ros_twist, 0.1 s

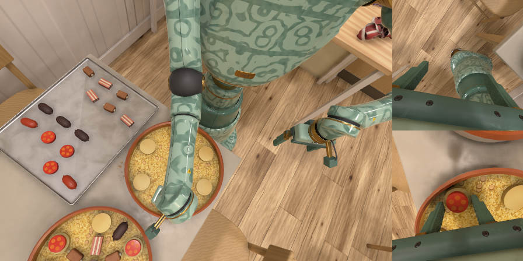R 531 -150 821, 0 0 -100, -30 -95 0, 53. L 301 217 890, 0 -1 -100, 0 -100 1, 110. Base. Camera 554 -181 1518, -36 10 -93, -12 98 15

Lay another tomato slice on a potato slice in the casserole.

right_twist: {linear: {x: -0.003, y: -0.019, z: 0.063}, angular: {x: 0.00, y: 0.01, z: -0.05}}
right_gripper: {position: 0.053}
left_twist: {linear: {x: 0.000, y: 0.000, z: 0.000}, angular: {x: 0.00, y: 0.00, z: 0.00}}
left_gripper: {position: 0.110}
cmd_vel: {linear: {x: 0.000, y: 0.000}, angular: {z: 0.00}}
